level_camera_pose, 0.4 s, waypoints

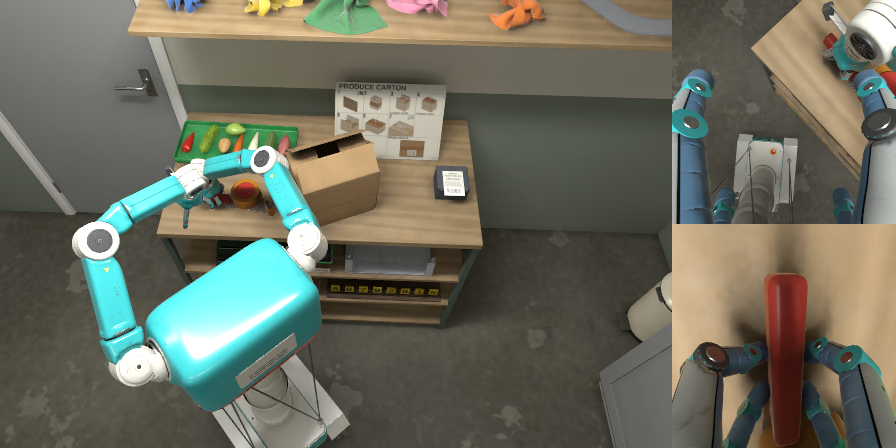R -462 1610 1152, 1 98 20, 78 -13 61, 34, tips 0 -25 123, 23 0 124, 0 23 124, -24 0 123. L -457 1330 928, -28 92 29, 5 -29 96, 126, tips 0 73 123, 73 0 123, 0 -72 123, -72 0 123. Base. Camera 1642, 0 84 54, 100 0 0
R385902538501598520578487561034t500500500i500500500m500500500r500500500 L386833482472592529505471596126t500500500i500500500m500500500r500500500 B500500500

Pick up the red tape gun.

R385902538501598520579487560012t500534478i457500465m500457465r544500464 L386833482473592529506471596125i499500500
